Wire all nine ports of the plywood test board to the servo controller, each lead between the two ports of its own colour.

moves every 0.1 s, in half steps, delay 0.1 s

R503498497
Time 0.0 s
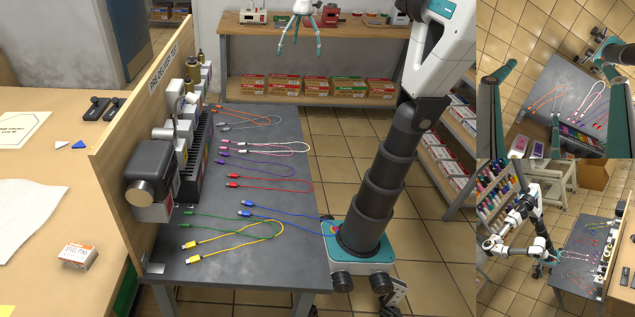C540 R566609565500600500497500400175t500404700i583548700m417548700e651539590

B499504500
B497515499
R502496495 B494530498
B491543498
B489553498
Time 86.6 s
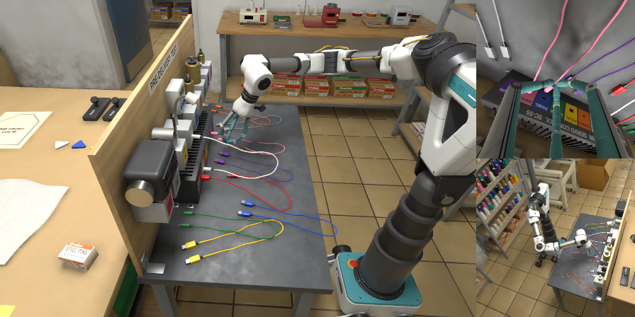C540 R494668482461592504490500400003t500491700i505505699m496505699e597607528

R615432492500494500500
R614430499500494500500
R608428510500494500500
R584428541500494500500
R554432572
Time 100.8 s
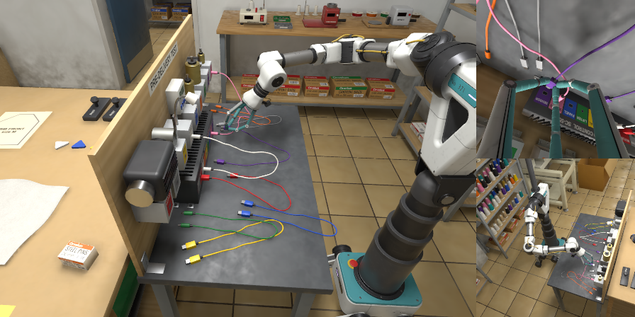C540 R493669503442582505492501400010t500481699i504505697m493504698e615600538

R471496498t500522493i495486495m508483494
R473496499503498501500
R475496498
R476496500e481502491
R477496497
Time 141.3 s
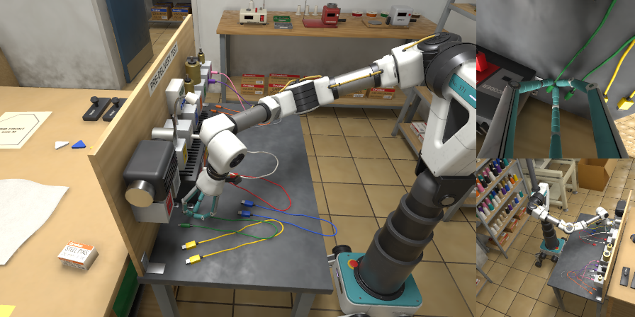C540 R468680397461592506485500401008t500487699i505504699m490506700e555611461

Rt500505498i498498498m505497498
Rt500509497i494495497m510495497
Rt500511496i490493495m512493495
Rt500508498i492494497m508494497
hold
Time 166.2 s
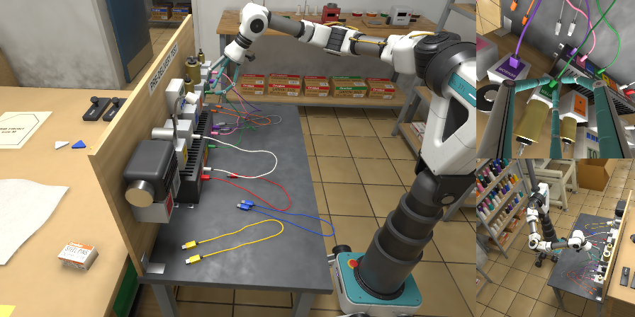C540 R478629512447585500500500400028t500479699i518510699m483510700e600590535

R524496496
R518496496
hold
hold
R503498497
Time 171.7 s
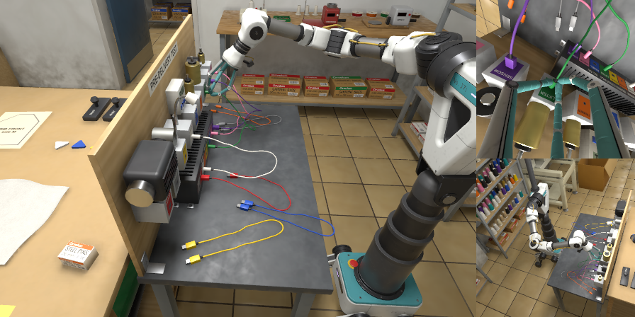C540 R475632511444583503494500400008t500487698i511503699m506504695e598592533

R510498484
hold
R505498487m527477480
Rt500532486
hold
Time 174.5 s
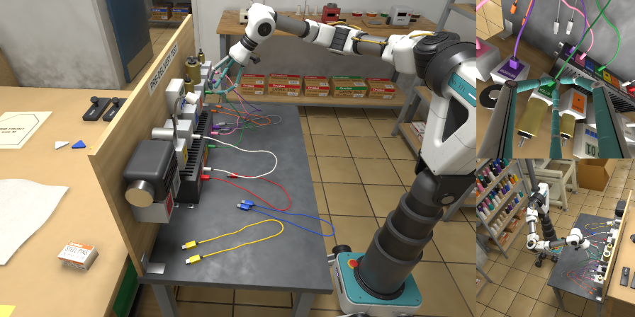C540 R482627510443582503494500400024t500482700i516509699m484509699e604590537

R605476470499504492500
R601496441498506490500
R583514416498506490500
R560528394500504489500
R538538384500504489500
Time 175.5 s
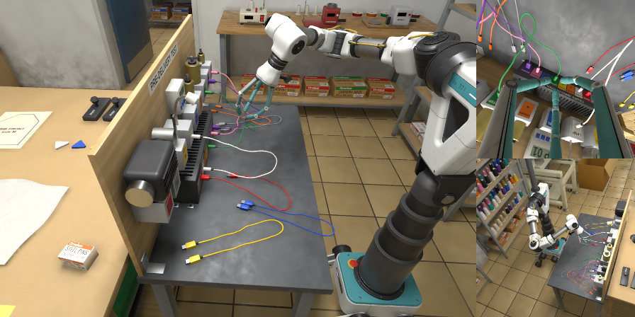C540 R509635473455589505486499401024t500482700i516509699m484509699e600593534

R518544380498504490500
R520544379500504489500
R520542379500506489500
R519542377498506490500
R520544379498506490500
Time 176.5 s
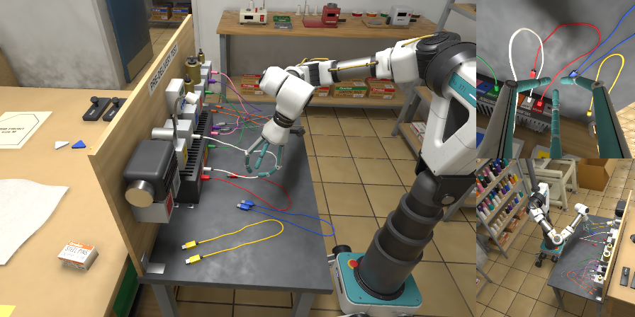C540 R517657419470595506478499402024t500482700i516509699m484509699e568609498

R518548393498504490500
R515550421499504494500
R509548452498504496500
R505532478499502498500
hold
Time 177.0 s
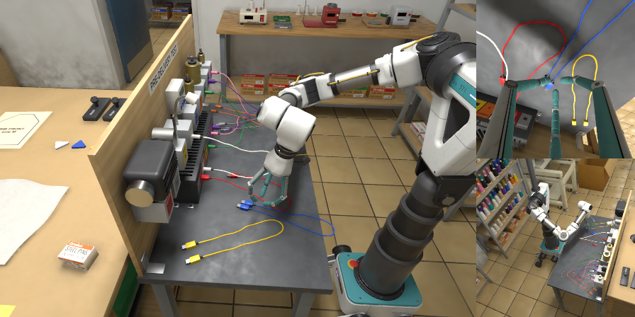C540 R521668401476597506475500403024t500482700i516509699m484509699e562617480

hold
hold
hold
R495514498500502500500t500503499i498499499m502499499
R488530497500504500500t500508498i493495498m508495498
R485542496500506500500t500503499i498499499m502499499
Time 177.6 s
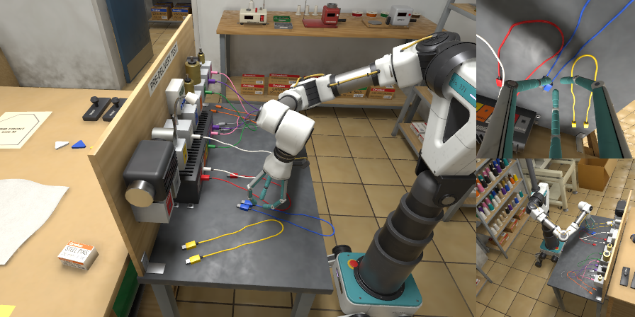C540 R520670401476597506474500403021t500484699i515509699m485509699e563618480

R488544497t500498501i501501501m499501501
R492540497t500496501
R499534498
R501522497
hold
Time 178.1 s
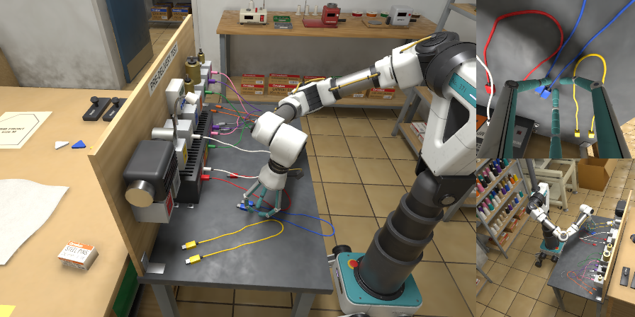C540 R518680400477597507472500404020t500484699i514508699m486508699e564621479

hold
R500502500t500503500i500500501m502498500
Rt500505500i498499501m504497500
Rt500505500
Rt500505500i499498501m504498500
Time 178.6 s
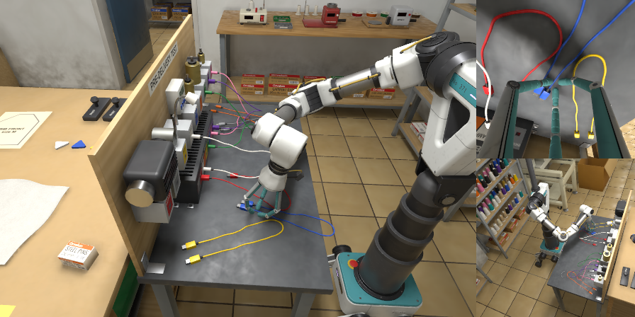C540 R518680400476597506472499404012t500488699i510507698m489506699e565622479

Rt500505500i499498501m504498500
Rt500505500i499498501m504498500
Rt500505500i498498501m504498500
Rt500506500i498498501m505497500
Rt500507499i497498500m506497499
Rt500508499i496497500m507496499
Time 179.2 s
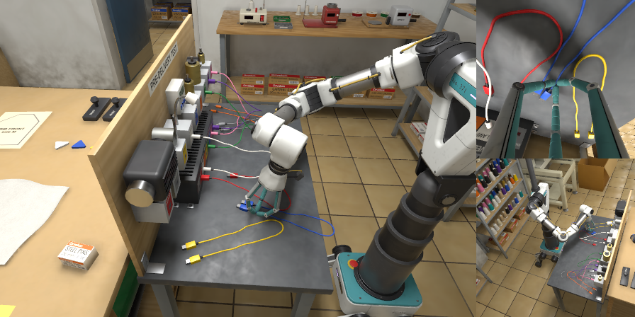C540 R518680400476597506472499404004t500493701i508505699m492505701e565622479

Rt500503499m508495499
Rt500505498i499498499m505496497
Rt500511496i492494497m512492494
Rt500516494i485491494m519489491
Rt500519492i482488492m523486489
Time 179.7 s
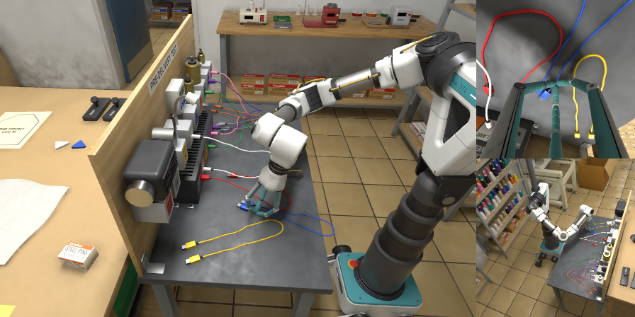C540 R518680400476597506472500404002t500495701i507505699m493505701e565622479

hold
Rm522486489
hold
hold
R499500492500486500500
R495500485500470500500
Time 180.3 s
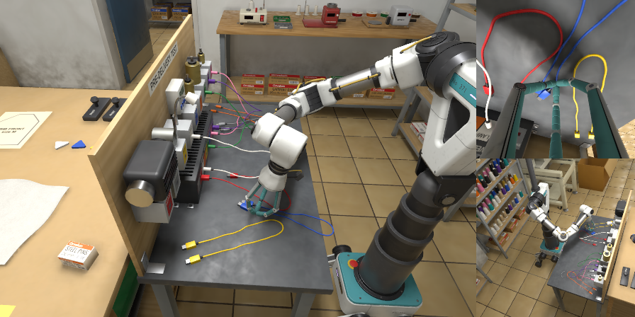C540 R518680400476597506472500404000t500496700i506504699m494505701e565622479

R491500480500458500500
R488500479500454500500
R482500480500460500500
R477500478500466500500
R468500477500472500500
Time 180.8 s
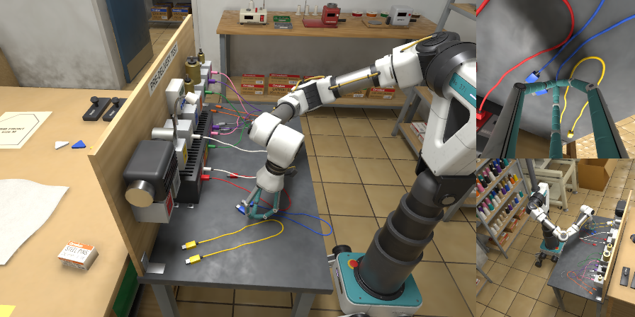C540 R515680396476597499501500400000t500496700i506504699m494505701e564620479

R463500477500474500500
R462500480500474500500
R464500483500476500500
R475500489500484500500
Rt500517493
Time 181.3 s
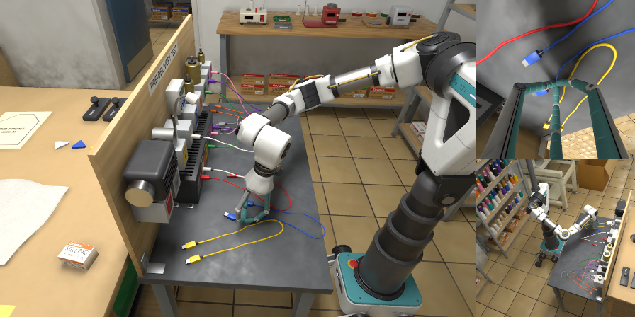C540 R507680392477597495521500402000t500496700i506504699m494505701e561617476

hold
R499500498501498502500
hold
hold
R502500499500500500500
hold
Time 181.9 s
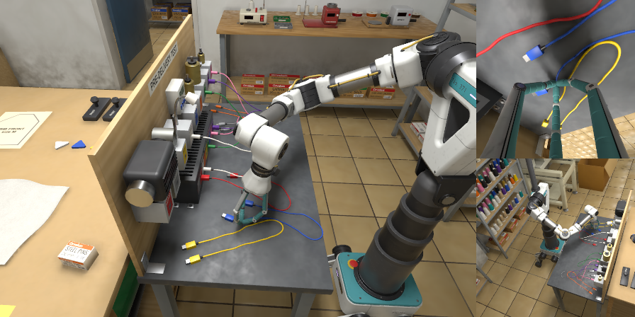C540 R506680391476597494523500403000t500496700i506504699m494505701e561617476

hold
Rt500514494i485491493m519487490
Rt500503497i495496497m508494495
Rt500491499i505502500m496501498
Rt500487500i509505501m492504499
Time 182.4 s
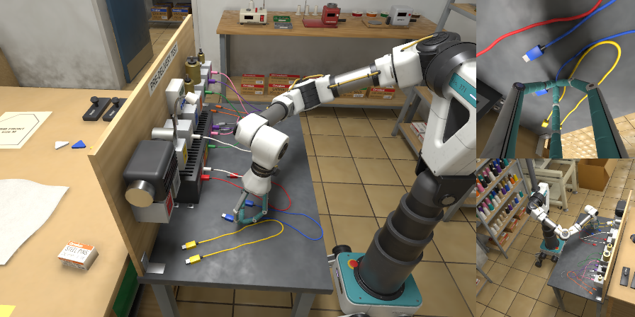C540 R506680391476597494523500403001t500495699i506504698m493504700e561617476

Rt500487501i510506502m490505500
Rt500494500i510506502m494503500
Rt500499500i510505502
Rt500501500i510505502
R504490498t500495500i515508502m495503500
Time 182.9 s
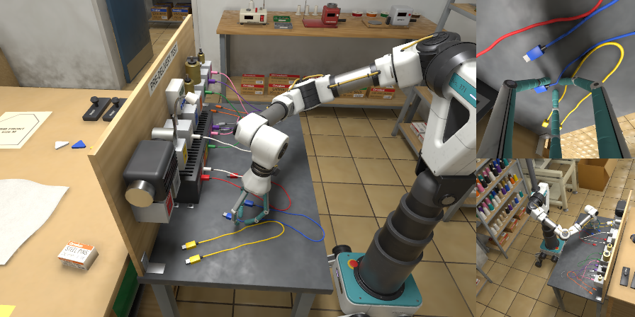C540 R506680391476597494523500403021t500482699i512508698m484509699e561617476

R504470500i516508502
R507456506500504504500i514507502
R511452515500514511500i502501500
R516462521500524515500i494497500
R519474529501530522500
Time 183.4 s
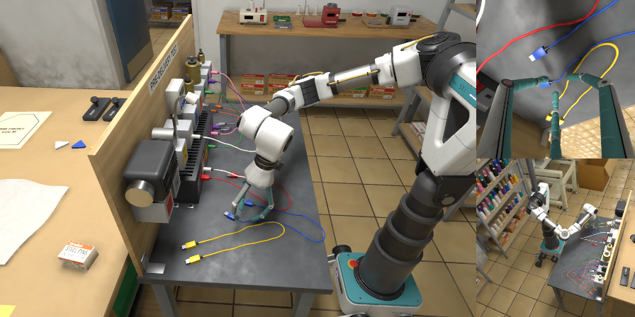C540 R507673393472596495518500402040t500477699i527516700m480512699e561615478

R521482532502534523500i495497500
R524486533503536525500
R523486531503538525500e507502516
R523486531503538525500
R521486532503538525500
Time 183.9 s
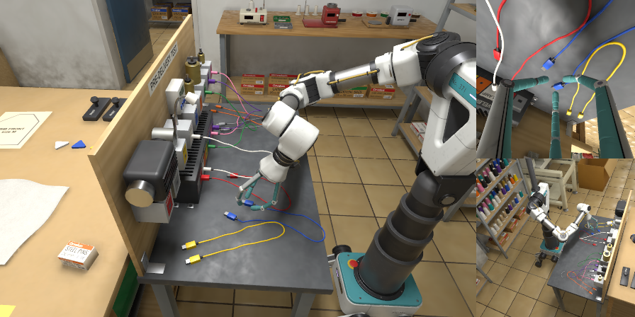C540 R510669401455589506491502400035t500477699i521512700m479512699e563616483

R520488530502536523500e521540497
R517492523502528519500e529554491
R512494512500516511500e523544492
hold
R502498499501502502500
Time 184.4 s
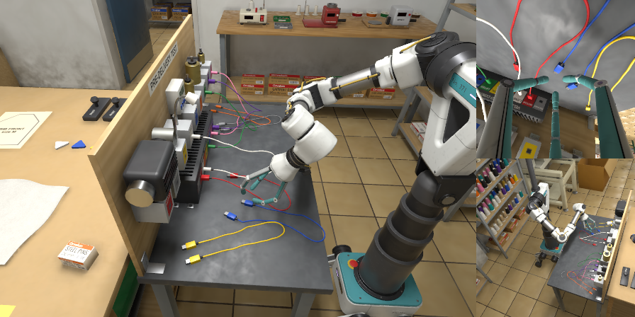C540 R513667408446582517470500405035t500477699i521512700m479512699e567623482

hold
hold
R503520497
R503540497
R505552498
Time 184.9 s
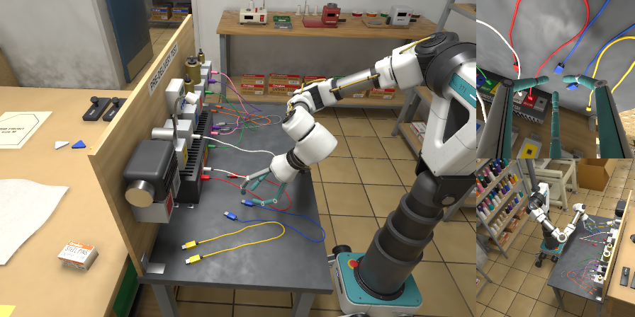C540 R513669408446582517470500405035t500477699i521512700m479512699e567624482

R504548498501500502500
R503544497
R501538497
R501526497
R502514499
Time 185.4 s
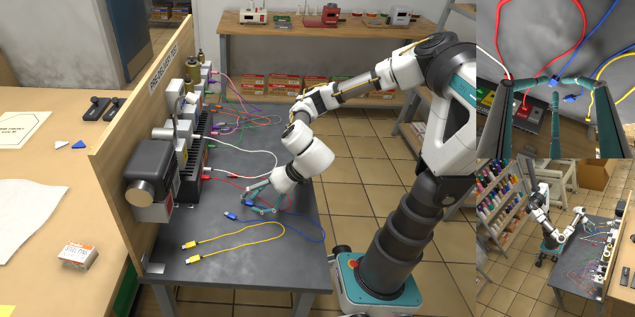C540 R513679407445582518470500405031t500477699i515511698m479512699e570628482

Ri508502502
Rt500505500i502498503m504498500
hold
Rt500505500i502498503m504498500
Rt500500501i505500502m504498500
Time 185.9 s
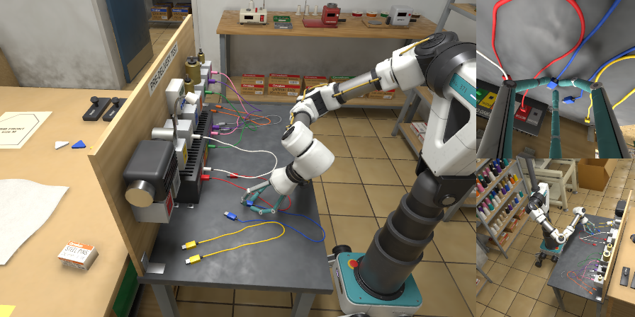C540 R513680407445582517470500405022t500480700i509508698m483510699e571629482

Rt500499500m504498500
Rm504498500
Rt500500499m504498500
Rm504498500
Rm504498500
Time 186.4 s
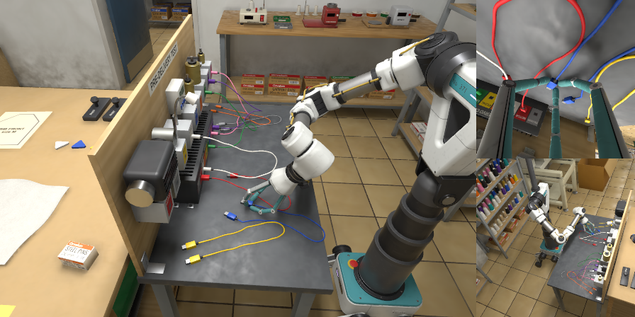C540 R513680407445582517470500405018t500479699i508508697m489507699e571629482

Rt500504499i500497500m504497498
Rt500514496i489490496m515491493
Rt500522492i478484490m525485487
Rt500524491i477484488m526482486
Rt500525491i479484488m521482488
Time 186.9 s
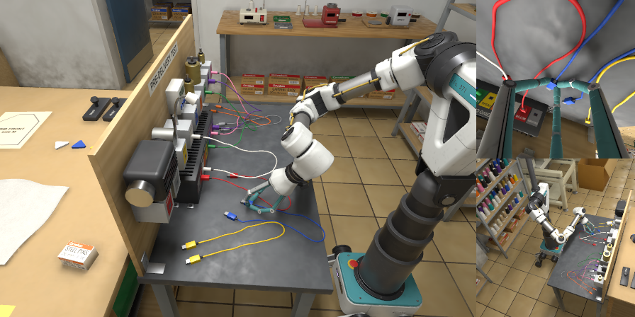C540 R513680407445582518470500405009t500482698i504506697m496506697e571629482

R502498499t500521493i483485491m517483491
Rt500517495i488488494m512486494
Rm512485494
Ri488487494
R502488499m512485493
R500468500
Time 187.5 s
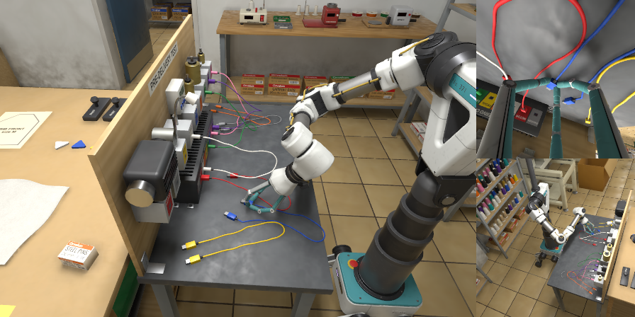C540 R513680407445582518470500405010t500482699i504506697m495506698e571629482

R501444506500498500500m511485493
R502426519
R504416538500496500500
R503404556500494500500
R504402571500492500500t500519494i489487494m510484494
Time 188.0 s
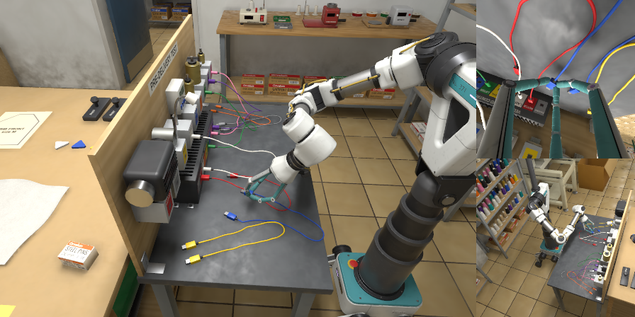C540 R513669411445582517471500404009t500481699i504506697m495505698e569624485

R503404584502492499500
R505418594502492499500
R506434605500492500500
R507454613500492500500
R509472621500492500500
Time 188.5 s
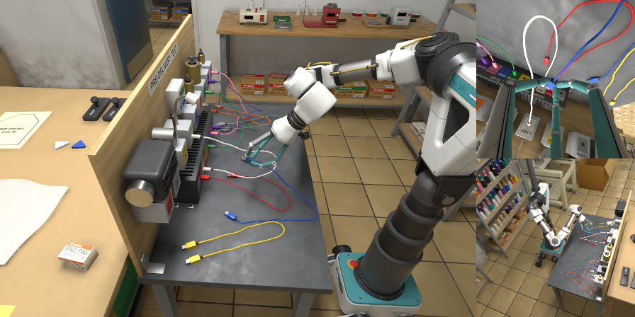C540 R513650430444582513477500403009t500481699i503505697m494505698e574614504

R503490624502492499500e599456613
R494506623502492499500t500520493i491487494m510483494e607454605
R481522618500492500500e604458589
R466536610500492500500
R453550600500492500500
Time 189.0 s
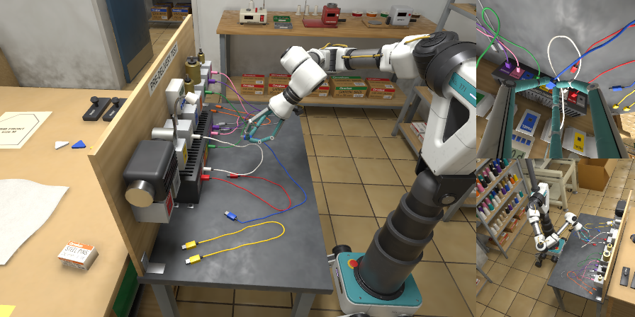C540 R513648457444582509484500401009t500481699i503505697m494504698e595605527

R441560588501492502500
R435566575501492502500t500521492m509483493
R433568565501492502500
R439560550500492500500t500524492i489485493m511481492
R450550531t500526491i486483491m514480490
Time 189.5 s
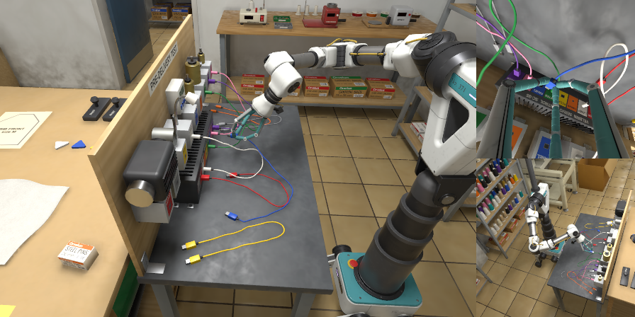C540 R499662477443582506490500401009t500480699i503505697m494504698e605604534

R465532514501496502500t500527490i484482489m517478488
R482516504t500519494i492487494m508483494
Ri493487495m508484494
Ri494487495
Rt500522493
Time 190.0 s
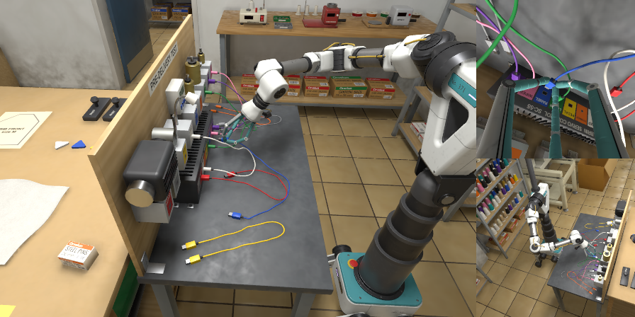C540 R492669481443582504493500400009t500480699i503504696m494503698e604606532

hold
hold
hold
hold
hold
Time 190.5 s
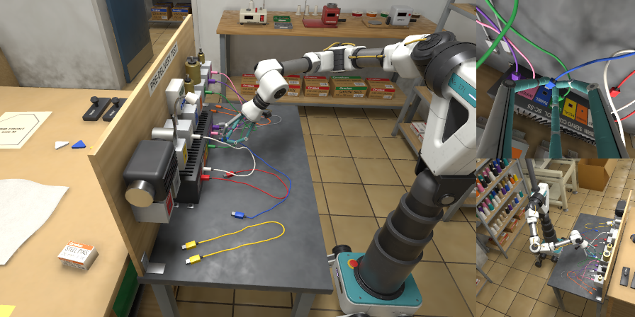C540 R492669482443582504493500400009t500480699i503505696m494503698e605606532

R489498494507496501500t500521493i494486495m508485494
R477498493514490502500
R470498492514490502500
R473498493510492502500
R475498498
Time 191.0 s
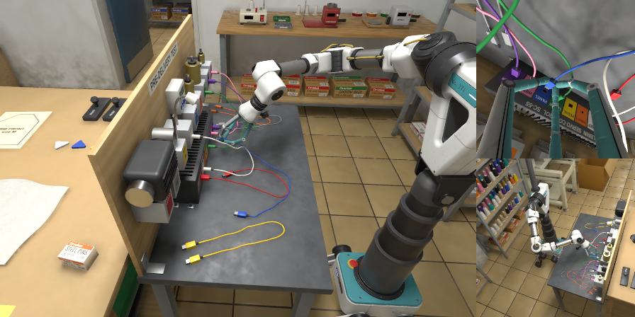C540 R488669481442581507497506400009t500480699i503504696m494503698e602607530

R477498497i495485495e485498491
R477496497
R479496498
R487498499
hold
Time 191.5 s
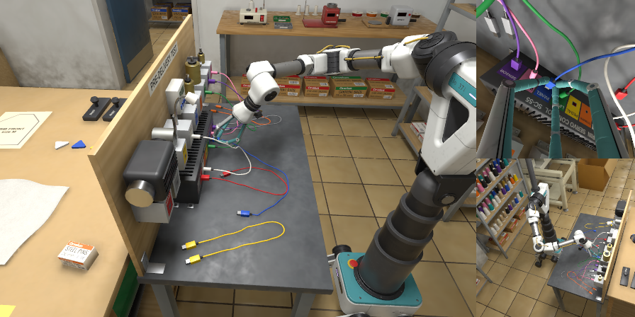C540 R483670481441581507498508400009t500480699i504504696m494503698e598607528

Rt500523492i491483493m509484493
Rt500525491i488481491m512482492
Rt500528490i485480490m514480491
hold
hold
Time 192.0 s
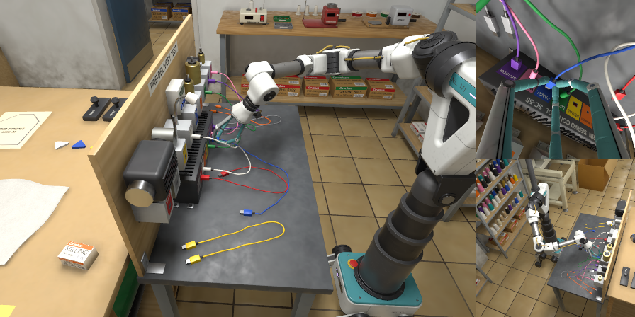C540 R482670481442581507498508400009t500479699i504504696m495503697e597608528

Rm513480491
hold
Rt500531488i482478487m517478488
R492496497t500534486i479477485m519476486
R487496499i479476485m520476486
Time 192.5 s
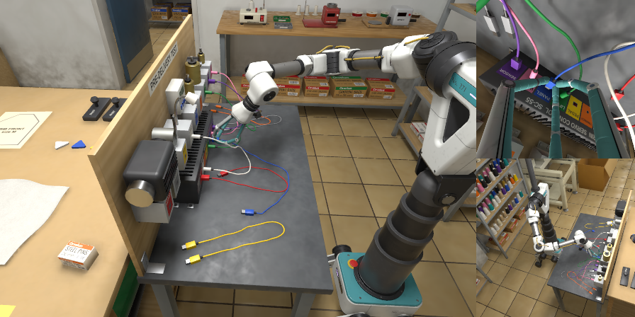C540 R482670481441581507498508400009t500480699i504504696m495503698e597608528

R482496499m520475486
R480496500m519475487
R484496498
hold
R487496499m517475487
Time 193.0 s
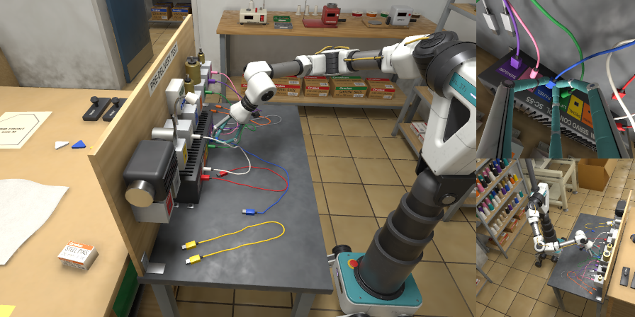C540 R481670481442581507498508400008t500480698i504503696m496503697e596608527

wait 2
Rm516474488
hold
Rt500533487i482478487m513475489
R495498498t500528490i487479490m509480493
R505498498t500523493i490484493m507486495
R507498497t500510497i496493497m503494498
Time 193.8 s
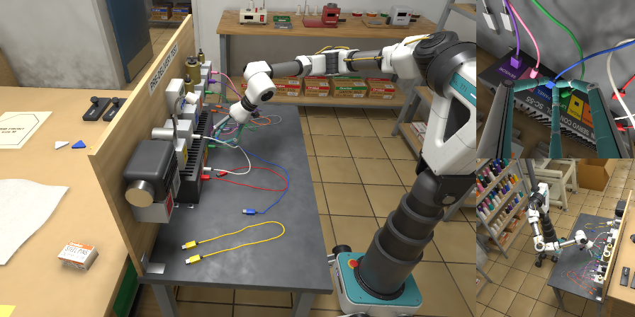C540 R481670481442581508498508400008t500479698i504503696m495503697e596608527

Rt500499500i501500500m501500500
Ri501500500m500500499
Rt500499500i502501500m499501500
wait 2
R505496502498502490500
R511494504493504479500m500500499
